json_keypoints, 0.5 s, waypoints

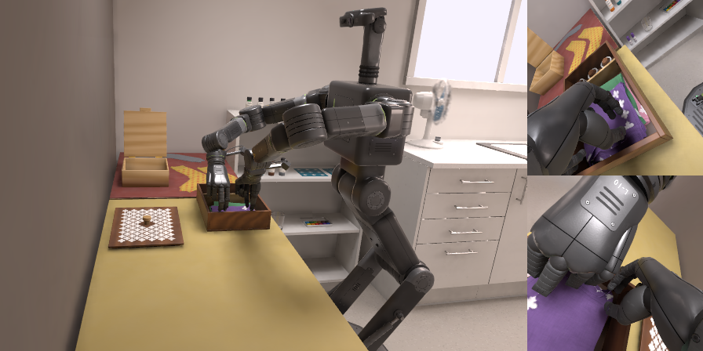R 458 -37 73, 0 0 -100, 0 100 0, 20, tips 15 30 124, 23 64 125, 6 67 125, -10 41 65, -22 40 58. L 356 -38 71, 0 0 -100, 0 100 0, 18, tips 15 -30 124, 24 -63 125, 7 -64 125, -10 -40 66, -21 -39 59. Base. Camera 704 1311 587, -26 -92 -28, -96 25 7
{"right": {"points": [458.7, -36.9, 193.4, 458.5, -57.4, 73.5, 458.5, -17.0, 73.4], "thumb": [15.4, 29.8, 124.0], "index": [23.4, 63.8, 125.1], "middle": [6.1, 66.6, 125.4], "ring": [-9.8, 41.1, 64.6], "little": [-21.9, 39.8, 58.5]}, "left": {"points": [356.3, -38.4, 190.8, 356.1, -18.8, 70.9, 356.1, -57.3, 70.8], "thumb": [14.8, -30.0, 124.1], "index": [23.9, -63.3, 124.9], "middle": [6.5, -63.6, 125.0], "ring": [-10.1, -40.4, 65.5], "little": [-21.2, -39.3, 58.8]}, "base": [0.0, 0.0, 0.000]}

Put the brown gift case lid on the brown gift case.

{"right": {"points": [458.4, -40.4, 256.4, 458.2, -60.1, 136.4, 458.2, -21.1, 136.4], "thumb": [14.9, 29.1, 123.8], "index": [23.4, 63.7, 125.1], "middle": [6.1, 63.6, 125.4], "ring": [-9.8, 40.0, 65.6], "little": [-20.9, 38.8, 59.7]}, "left": {"points": [355.8, -42.6, 253.9, 355.7, -22.9, 134.0, 355.7, -61.1, 133.8], "thumb": [14.7, -30.1, 124.1], "index": [23.9, -63.0, 124.9], "middle": [6.5, -63.6, 125.1], "ring": [-10.2, -40.2, 65.8], "little": [-20.8, -39.5, 59.1]}, "base": [-0.1, -0.1, 0.000]}
